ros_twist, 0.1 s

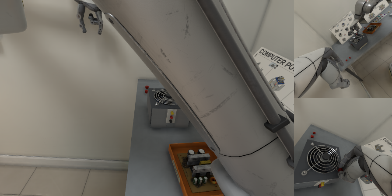R 539 -214 111, 4 2 -100, 98 21 4, 8, tips 16 36 134, 26 61 135, 6 61 135, -11 45 61. L 496 255 273, 0 0 -100, -56 83 0, 31, tips 13 -18 134, 16 -84 136, 7 -47 80, -11 -43 71. Base. Camera -1 -447 438, 69 52 -50, 63 -77 7

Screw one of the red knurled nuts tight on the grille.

right_twist: {linear: {x: 0.005, y: -0.001, z: -0.002}, angular: {x: -0.01, y: -0.05, z: -1.94}}
right_gripper: {position: 0.000}
right_thumb: {thumb_x: 0.000, thumb_y: 0.000, thumb_z: 0.000}
right_index: {index_x: 0.000, index_y: 0.000, index_z: 0.000}
right_middle: {middle_x: 0.000, middle_y: 0.000, middle_z: 0.000}
right_ring: {ring_x: 0.000, ring_y: 0.000, ring_z: 0.000}
left_twist: {linear: {x: 0.002, y: 0.004, z: -0.002}, angular: {x: 0.00, y: 0.00, z: 0.00}}
left_gripper: {position: 0.031}
left_thumb: {thumb_x: 0.000, thumb_y: 0.000, thumb_z: 0.000}
left_index: {index_x: 0.000, index_y: 0.000, index_z: 0.000}
left_middle: {middle_x: 0.000, middle_y: 0.000, middle_z: 0.000}
left_ring: {ring_x: 0.000, ring_y: 0.000, ring_z: 0.000}
cmd_vel: {linear: {x: 0.000, y: 0.000}, angular: {z: 0.00}}
